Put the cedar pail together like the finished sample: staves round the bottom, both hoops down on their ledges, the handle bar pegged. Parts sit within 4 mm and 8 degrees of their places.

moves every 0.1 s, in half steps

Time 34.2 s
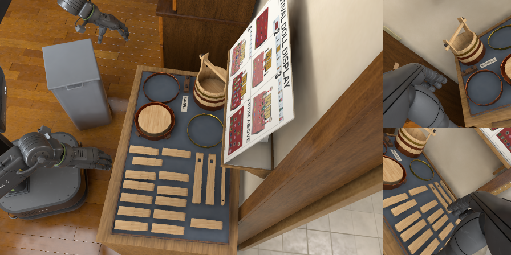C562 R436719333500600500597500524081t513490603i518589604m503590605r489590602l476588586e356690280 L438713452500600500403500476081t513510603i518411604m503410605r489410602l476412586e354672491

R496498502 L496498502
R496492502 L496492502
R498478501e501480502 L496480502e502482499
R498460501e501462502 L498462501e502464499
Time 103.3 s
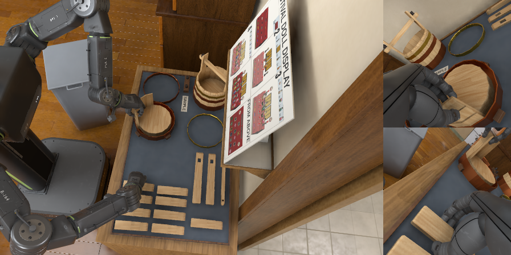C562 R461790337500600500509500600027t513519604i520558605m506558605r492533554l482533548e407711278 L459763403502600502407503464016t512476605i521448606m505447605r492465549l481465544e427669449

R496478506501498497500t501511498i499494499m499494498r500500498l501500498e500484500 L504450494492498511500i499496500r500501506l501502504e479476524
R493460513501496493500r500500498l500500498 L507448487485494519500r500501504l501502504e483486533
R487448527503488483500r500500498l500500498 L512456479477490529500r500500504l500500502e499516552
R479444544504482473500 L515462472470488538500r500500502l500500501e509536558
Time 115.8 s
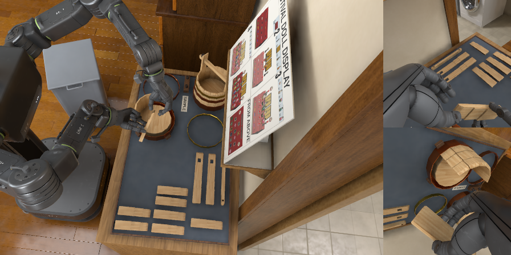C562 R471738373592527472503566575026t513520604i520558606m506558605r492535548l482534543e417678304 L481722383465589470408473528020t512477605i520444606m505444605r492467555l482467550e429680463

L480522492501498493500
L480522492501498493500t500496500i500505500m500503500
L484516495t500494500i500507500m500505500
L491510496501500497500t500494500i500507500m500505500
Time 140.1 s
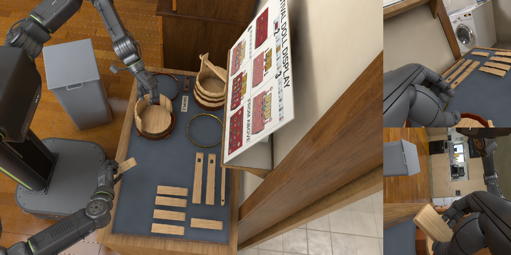C562 R447761345546565560445468577026t512519604i520557605m505558605r492535547l482535543e380723263 L470739404495592462415516550021t512477604i520444606m505444605r491466556l482467550e412687494

R472448614538460459500e538570532 L462458465487580488500
R472448614539460458500e539588543 L460460464487580488500
R472448614539460458500r499501499e544598556 L459460462487580488500
R472446614539458458500e549606572 L456458462488580490500
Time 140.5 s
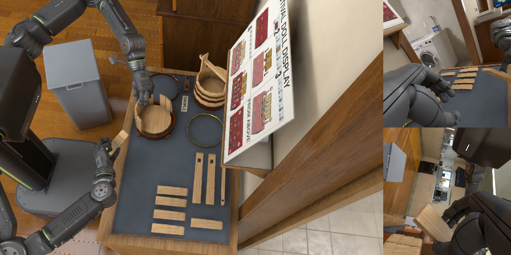C562 R443752365542539582422469554026t512519604i520557605m505558605r491536547l482535543e386735269 L464733398484591462446524581021t512477604i520444606m505444605r491466556l482467550e415695494

R475450606537462462500e549606585 L456460462488582490500
R482464576527472473500e536578567 L456460462488582490500
R491480540515486486500e519546542 L458460461488580490500
Re508518516 L458464461489578492500
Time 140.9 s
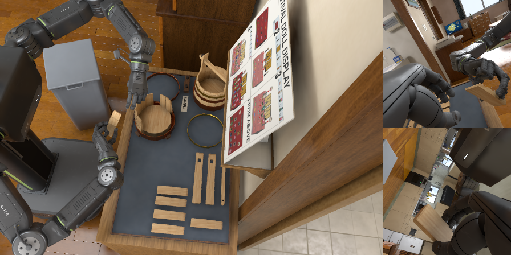C562 R440746377533521592411475538026t512519604i520557605m505558605r491536547l482535543e392749280 L457726392472590467489531594021t512477604i520444606m505444605r491466556l482467550e422701487

L455472460489574492500
L454492461492564493500
L457510463493552495500
L468516476496534496500
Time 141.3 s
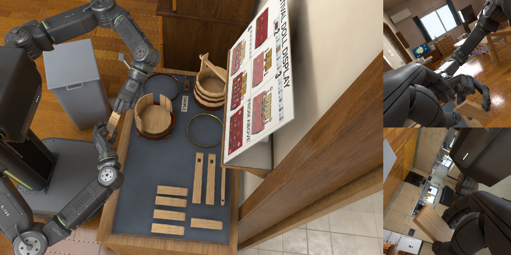C562 R440746377533521592411475538026t512519604i520557605m505558605r491536547l482535543e393750280 L450725385465590474523535591021t512477604i520444606m505444605r491466556l482467550e429704477

hold
hold
hold
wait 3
Rt502512497
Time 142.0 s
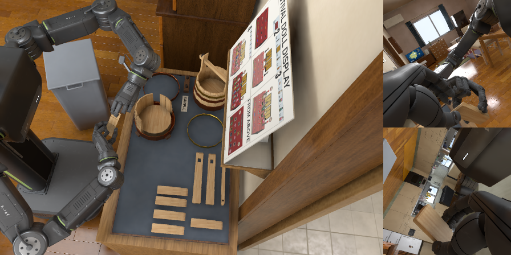C562 R440746377533521592411475538026t512519604i520557605m505558605r491536547l482535543e393750280 L448726385465590475528536589021t512477604i520444606m505444605r491466556l482467550e431705475

R497500499
hold
hold
R498500501
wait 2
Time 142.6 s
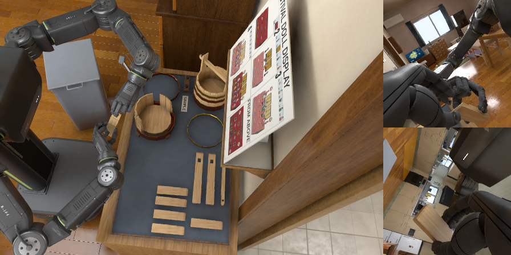C562 R440746377533521592411475538026t513519604i520557605m505558605r491536547l482535543e393750280 L448726385465590475528536589021t512477604i520444606m505444605r491466556l482467550e431705475

L496510497501502502500
L495520494500502504500
L491528491498504505500
L491528491498504505500t501498500i500504499m500502500
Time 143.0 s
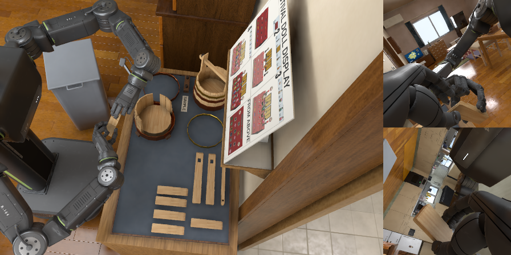C562 R440746377533521592411475538026t513519604i520557605m505558605r491536547l482535543e393750280 L448729384463589475528536589021t512477604i520444606m505444605r491466556l482467550e431707474

L493522495t501496500i500507499m500504500
L494514496i500506500e504504494
Lt500497500i500504500m500504500e501496497
Lt500497500i500504500m500504500
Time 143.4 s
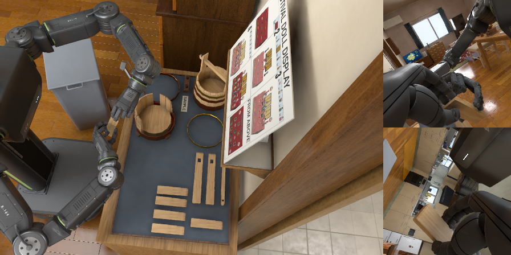C562 R440746377533521592411475538026t513519604i520557605m505558605r491536547l482535543e392750280 L447732383461589475529537588012t513474604i520450605m505448605r491466556l482467550e431708474

Lt500497500i500505500m500504500
Lt500497500i500505500m500504500
Lt500497500i500505500m500504500
Rt501509499i500495499m500496499 Lt500501500i500501499m500504500
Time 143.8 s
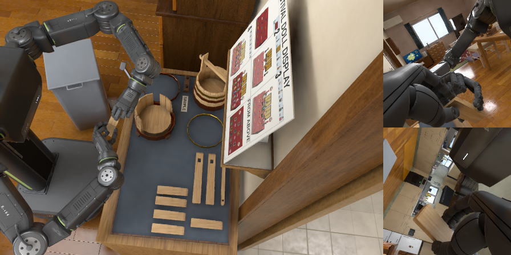C562 R440746377533521592411475538026t513519604i520557605m505558605r491536547l482535543e393750280 L447732383461589475529537588005t513472604i520454606m505453605r491466556l482467550e431708474

Rt500503500i500498500m500499500 Li500500499m500505500
Rt500499500i500501500m500501500e498506505 Lt500497499i500503499m500500499
Ri500501500 Lt500491498i499505499m500501499r500500499l500500499
Rt500499500i500502500m500502500 Lt501486496i498507498m500502498r500500497l500500498
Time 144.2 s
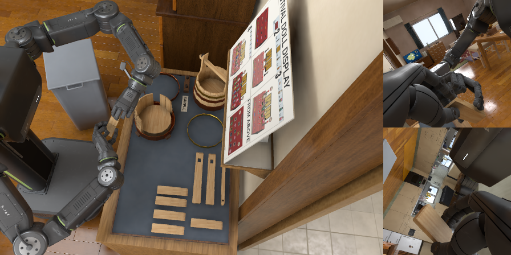C562 R440746377533521592411475538030t513517604i520559606m505559605r491536547l482535543e392750281 L447732383461589475529537588004t513472604i520456606m505455605r491466556l482467550e431707474

Rt500498500i500503500m500503500 Lt501487496i498507498m500504498
Rt500494500i500507500m500506500r500499501l500500501 Lm500505497l501500498
Ri500507500m500506500r501498503 Li498508497r500500498l501500498
Rr500499505l501498504 Lr500500498
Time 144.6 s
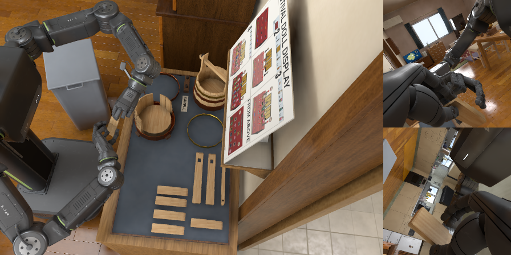C562 R440746377533521592411475538040t513512604i520565606m505565605r491535548l481535543e392750281 L447732383461589475529537588003t512471604i520456606m506455605r492466553l483467547e431707474

Rt500499500l501497504 Lt502488496r500500498l500500498
Rr500500502l500499504
Rr500500502l500500503 Lm499505498r500500498l500500498
R496498496
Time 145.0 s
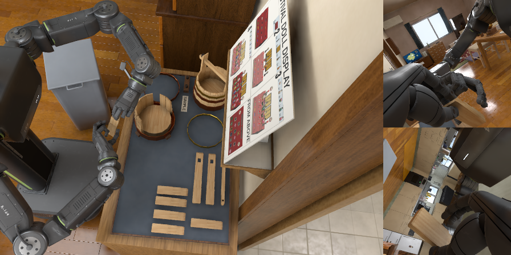C562 R440746377533521592411475538043t513511604i520567606m505567605r491534552l482533548e392750281 L447732383461589475529537588003t512471604i520456606m505455605r492467550l482467545e431707474

R491494469497504504500r500500502e478502487
R490492440493508508500r500500502l500500501e458502474 L501500502501496502500r500499498l500499499
R504500427482518518500e456488466 L516504510507476501500
R522512433474528529500t500503500i500497500m500498500e469472464 L534508519513454503500
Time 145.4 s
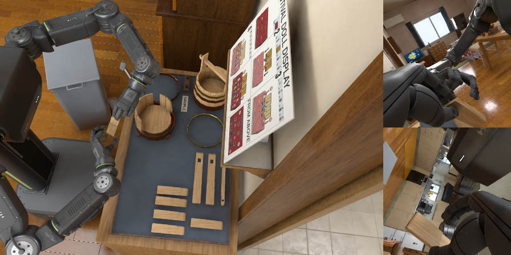C562 R439745369536526590414473542043t513511604i520567606m505567605r491534555l482533549e387750277 L448732383461589475526536590003t512471604i520456606m505455605r492466548l482466543e431707475

R543522447467536537500t500505500i499497500 L549512527516436501500
R555528459462542541500t500502500r500500501 L555514530519428502500
R562532462459544543500i500499500 L558514531521426501500
R564534463458546546500 L557514530521426501500
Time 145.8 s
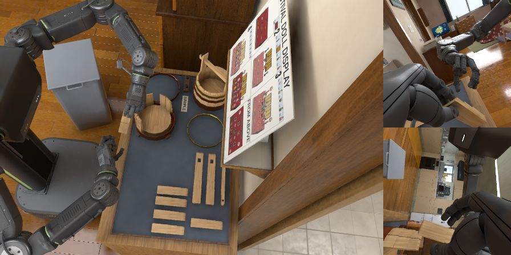C562 R448751361545552573432467566038t513514604i520564606m505565605r491534555l482533550e386743273 L457735387470591472489526596003t512471604i520456606m505455605r492466548l482466543e426703482

R564534463458546546500 L557512530521426501500e472444525
R566534462458546546500 L557512530519426502500
R567534464458546546500 L557512530519426502500
R567534464457546544500 L556512528518426500500
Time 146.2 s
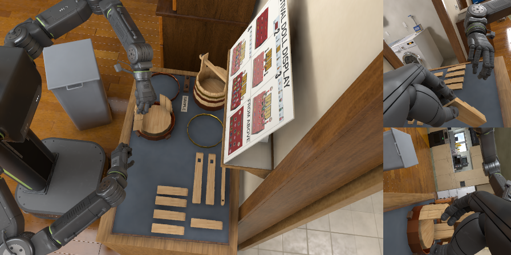C562 R459758354543578546461471587038t513514604i520564606m505565605r491534556l482533550e392736272 L467738392481594472450515585003t512471604i520456606m505455605r492466548l482466543e422694485

R570534465457548544500 L556514528521426501500
R570536465457546544500e563460531 L556512528521426501500e495424462
R570536465457546544500 L556512528522424500500e505444460
R566534467459544543500 L558512527522424500500t503488496m500504498r500499499l500499499e513462455
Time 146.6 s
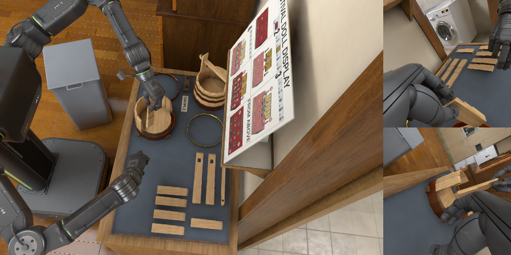C562 R470765347528595515491487599038t513514604i520564606m505565605r491534556l482533550e401730277 L477740397490597477419506558003t512471604i520456606m505455605r492466548l482466543e421682481

R547524477470532530500 L560514526522424500500e522482454
L562514525520424499500e526486445
R507502496492508506500 L560514526521424498500e530490436
L559512524522424500500e531488424
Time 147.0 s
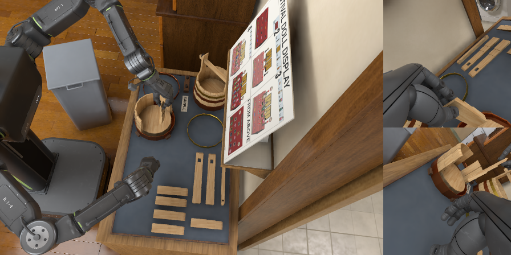C562 R476768343516599500506499600038t513514604i520564606m505565605r491534556l482533550e407727282 L487743401497599486402500520003t513471604i520456606m505455605r492465547l482465542e424679473

L555514526522426500500e535498422
R498500501 L551518526521432501500e536514428
L535522530516442501500e530522447
L518528531513456500500
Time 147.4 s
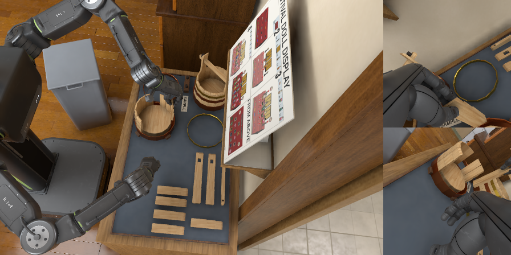C562 R476768343515599499506500600038t513514604i520564606m505565605r491534556l482533550e408727282 L496746406500600496402499481003t513471604i520456606m505455605r492465547l482465542e429679462

L495534536509472500500
L481536534
L479526526
hold
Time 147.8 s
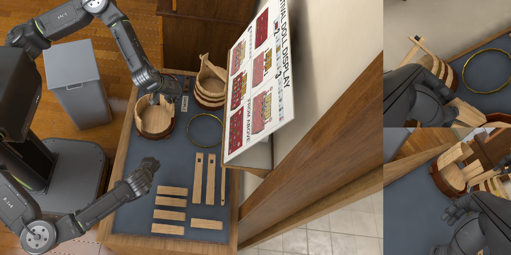C562 R476768343515599499506500600038t513514604i520564606m505565605r491534556l482533550e408727282 L495751411500600500405500469003t513471604i520456606m505455605r492465547l482465542e430682463

hold
hold
hold
L496500502
L496502504498496496500
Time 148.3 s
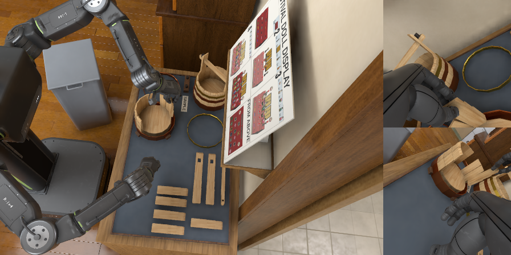C562 R476768343515599499506500600038t513514604i520564606m505565605r491534556l482533550e408727282 L495752412500600500405500469003t513471604i520456606m505455605r492465547l482465542e430682463

L496504509497490495500
L495506512496488491500
L495508512496488491500
L496510509496490493500
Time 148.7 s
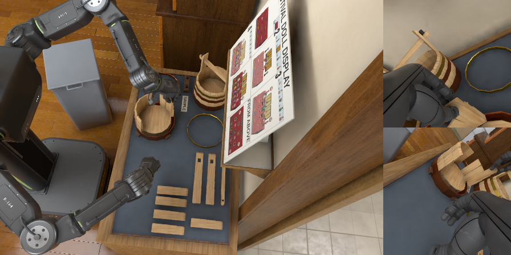C562 R476768343515599499506500600038t513514604i520564606m505565605r491534556l482533550e408727282 L494753413504600498407503464003t513471604i520456606m505455605r492465547l482465542e430682464

L496510506
L497512504499496498500
L497512504
L496512502
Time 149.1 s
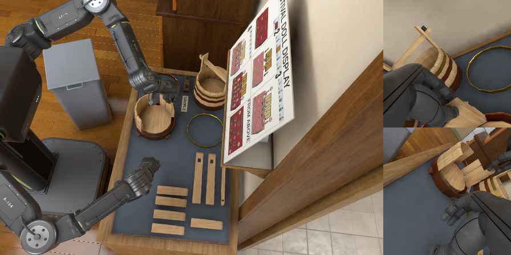C562 R476768343515599499506500600038t513514604i520564606m505565605r491534556l482533550e408727282 L494755414506600498408504461003t513471604i520456606m505455605r492465547l482465542e430683465

L496512502
L498512501
L498512501
L498508501t503489496i498509496r500499500
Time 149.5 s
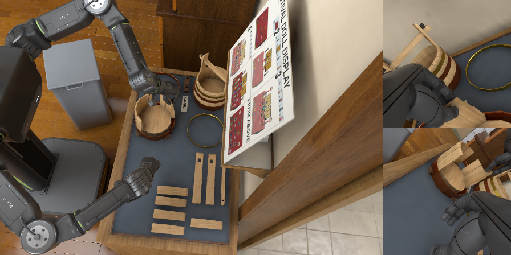C562 R476768343515599499506500600038t513514604i520564606m505565605r491534556l482533550e408727282 L494757414506600498408504461003t513471604i520456606m505455605r492465547l482465542e431684465

hold
hold
hold
L498510501
